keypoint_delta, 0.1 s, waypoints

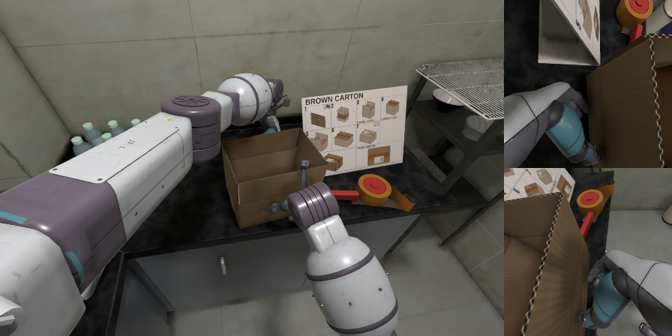R 99 630 430, -56 69 46, 81 58 12, 64, tips 16 17 153, 28 103 154, 6 102 154. L 34 623 642, -47 51 -72, -54 -81 -22, 78, tips 21 -7 153, 30 -106 154, 6 -106 155. Base. Head 20 46. Camera 702, 0 72 70, 100 0 0

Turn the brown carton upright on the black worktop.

R499501504511506501486489499t506504500i502496500m500500500 L503503497512515502495489499t514486500i501497500m500500500 B500500500 E499500
